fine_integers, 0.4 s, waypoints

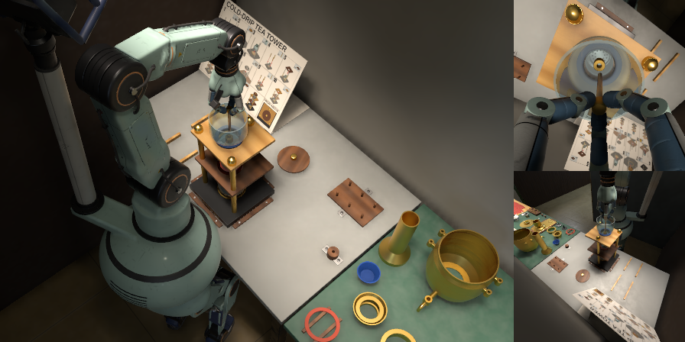R 257 -50 1126, 0 0 -100, 38 92 0, 10, tips 0 -13 145, 11 6 145, -11 6 145. Base. Camera -583 -529 2256, 51 24 -83, 43 -90 1
25677,-5023,112627,6139,30803,-34,982,0,-1319,14470,1136,615,14469,-1116,589,14456,0,0,0

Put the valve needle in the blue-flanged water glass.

24976,-5219,112156,6139,30801,-34,0,0,33,13679,-829,-223,13268,523,-466,13354,6,-1,0
